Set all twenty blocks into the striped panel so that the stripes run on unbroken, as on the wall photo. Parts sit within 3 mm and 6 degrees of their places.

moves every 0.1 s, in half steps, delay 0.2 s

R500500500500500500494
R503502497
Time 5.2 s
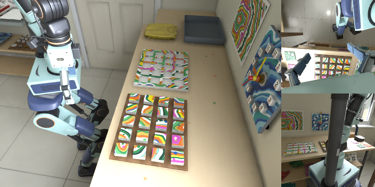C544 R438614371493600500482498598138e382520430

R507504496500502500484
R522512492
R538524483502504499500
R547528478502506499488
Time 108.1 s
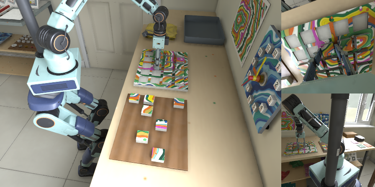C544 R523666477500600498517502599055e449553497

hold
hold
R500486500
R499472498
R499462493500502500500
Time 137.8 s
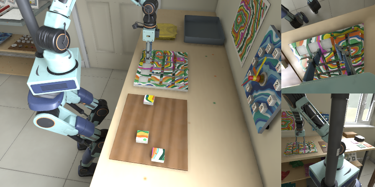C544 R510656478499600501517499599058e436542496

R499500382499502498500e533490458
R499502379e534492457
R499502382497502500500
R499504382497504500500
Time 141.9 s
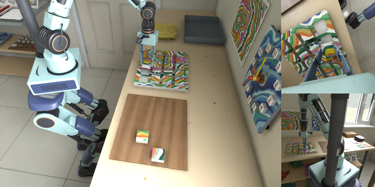C544 R508659473500600499404500529047e440533478

R500502513503496500500
hold
R502500499500500500500
hold
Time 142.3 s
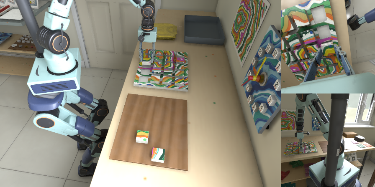C544 R508660480499600500401499517047e440534480

R497502500
R497512500500500497500
R497520500
R499524498500502497500
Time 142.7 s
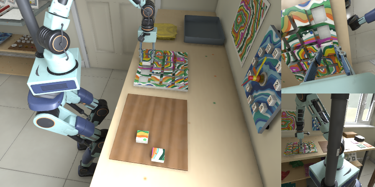C544 R508660480500600499401500517047e440534480

R500522500
R500516500
R500510500500500500510
R500506500500500500504
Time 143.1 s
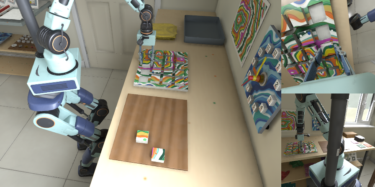C544 R507665480502600500402502517047e441535481

hold
hold
hold
hold
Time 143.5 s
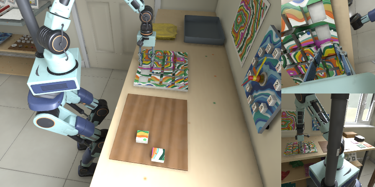C544 R507666480502600500402502517051e442536481

hold
R499484498
R500470497
R501462492
R501462480500504500507
R502468451500514500500e490486482
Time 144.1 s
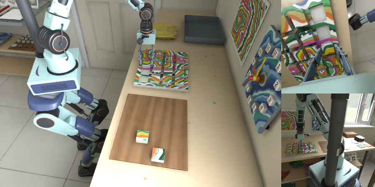C544 R507662480502600500402502517051e440534480

R506482418500524500500e500492479
R508492390501534502500e515496471
R509498373501540502500
R508500366498544501500
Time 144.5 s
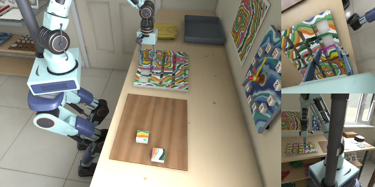C544 R508656467502600500405502530058e438531476

R509502363498544501500
R509500363498544501500e541512468
R509500363500544500500e545518469
R509500363500544500500
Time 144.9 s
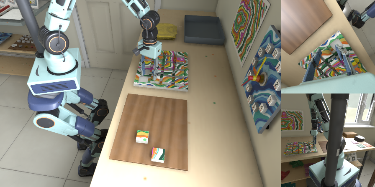C544 R509656438501600500419501559058e445532467

R509500363498544501500
R509500363497546500500
R508500366499546498500e555534450
R508500366500544500500e555542444
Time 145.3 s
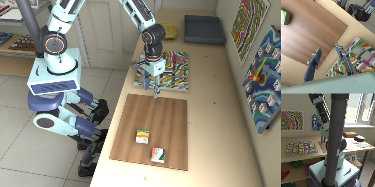C544 R511656408500600500443500582058e455536458

R510502365500544500500e553546436
R509502363499544498500e551550427
R509504363499544498500
R509510363497544500500
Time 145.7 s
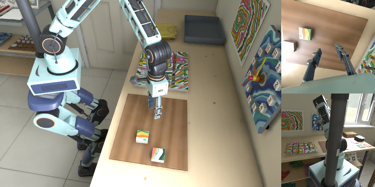C544 R512656378499600500474499597058e467545445

R508516366499544498500
R507520380499536498500
R506518400499528498500e516560423
R505514435499516498500
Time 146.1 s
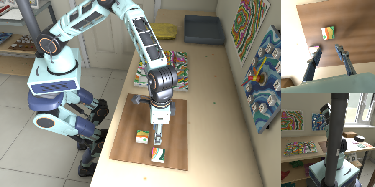C544 R514659349499600501507499600058e476558426

R504508465499508498500
R502502487
hold
hold
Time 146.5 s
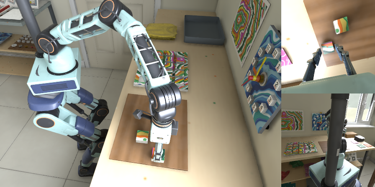C544 R514661337499600501518499598058e478568413

hold
R503510500
R504520499
R503524500
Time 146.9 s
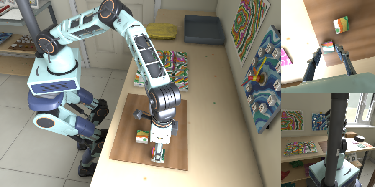C544 R514662337500600500517500598058e478568413

R500520500500500500483
R500512500
R500506500
R500502500
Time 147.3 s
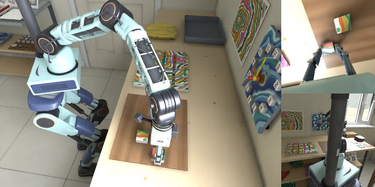C544 R515666337500600500517500598052e478570412

hold
R500502500500500500492
hold
R500496500
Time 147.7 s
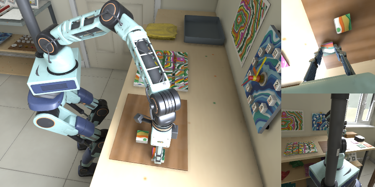C544 R515666337500600500517500598047e478570412

R498486501
R498468507
R499454520500504500500
R496452551500516500500
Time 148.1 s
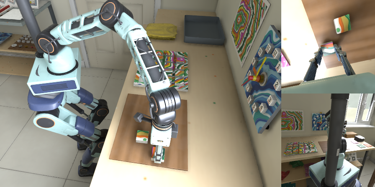C544 R515665337500600500517500598047e478569413

R493462580500526500500e497454579
R492476610500536500500e497456603
R489492628501546502500e490460611
R487500635503550503500e483464612
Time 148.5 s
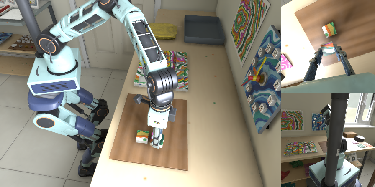C544 R514656350501600500531500595047e477560423

R487500635503550503500e479470611
R487500635501550502500e471474610
R489500637501550502500e464480608
R489500634501550502500e460488606
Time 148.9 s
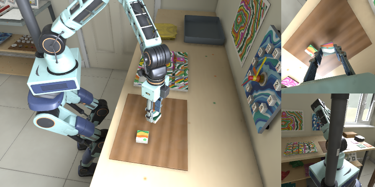C544 R511655379500600500563500577047e473552448

R489500634501550502500e456492602
R489502637501550502500e449496600
R487502635501548502500e445504598
R487502635501550502500e441510596
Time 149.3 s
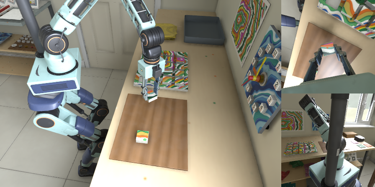C544 R509655408501600499587500548047e464548472

R487504635501550502500e437516592
R487510635503550500500e436522585
R489514634503548500500e436528579
R489516618501540502500
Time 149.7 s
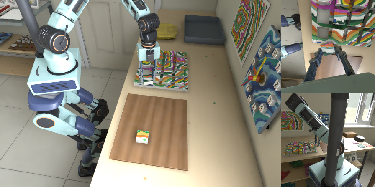C544 R507656438500600499599500513047e451550493

R491518600501532502500
R494512566500520500500
R496506535500510500500
R500502513
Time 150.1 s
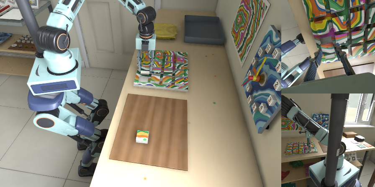C544 R505659462500600499599500486047e439556508

R501502504503500500500
hold
hold
R500510497
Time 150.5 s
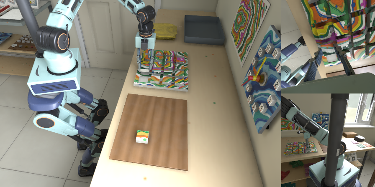C544 R505660465500600500599500483047e436557510

R500520494497500500500
R500524494
R499522498e507516508
R500516500
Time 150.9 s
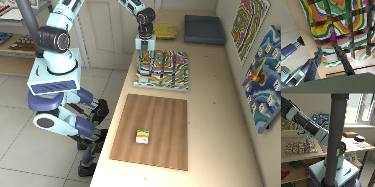C544 R505662464500600499599500483047e437558510

R500510500500500500510
R502504499500500500504
hold
R500500500
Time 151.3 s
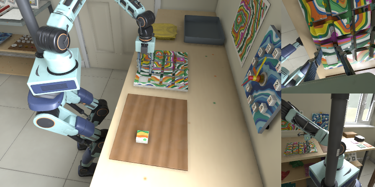C544 R505665464500600499599500483049e438560511

hold
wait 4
R500486500
R500472500
R499464493
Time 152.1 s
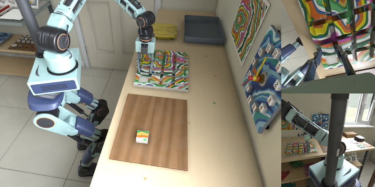C544 R505665464500600499599500483051e439560511

R500464482500500500507
R499472453
R497484423e532486473
R496492395e550488460
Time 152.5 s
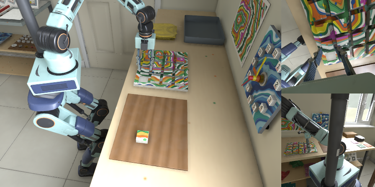C544 R505658462500600499599500483052e437556509

R496498379e562488446
R495500372500498500500e567490437
R495500372e567492431
R495500372e566496427
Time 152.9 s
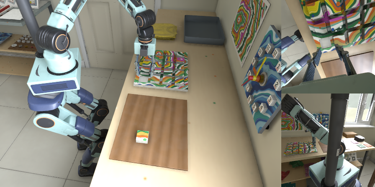C544 R504656441500600499599500483058e446553500

R495500372500500500500e564500421
R495500372e560504416
R495500372499498498500e557508413
R495502372e553512409
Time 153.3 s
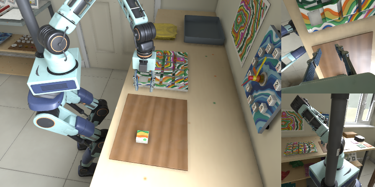C544 R502656414500600500599500484058e461552483

R497504371e550518404
R496508374e544524401
R495514375499498498500e539528398
R495518388e531530407
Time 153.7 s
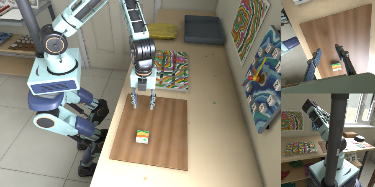C544 R501657386500600500599500485058e473555463

R496518406
R499512438
R499508469
R501502489
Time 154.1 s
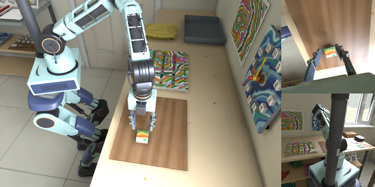C544 R500660362500600500599500486058e480561442

hold
R501500502500500500500
hold
R500502500
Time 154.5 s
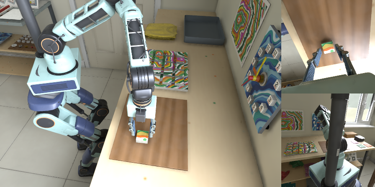C544 R500661357500600500599500486058e480562438

R500510500
R500520500
R500526500
R500522500500500500483
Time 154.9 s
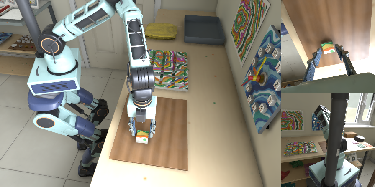C544 R500662357500600500599500486058e480563438

R500514500
hold
R500502500
hold
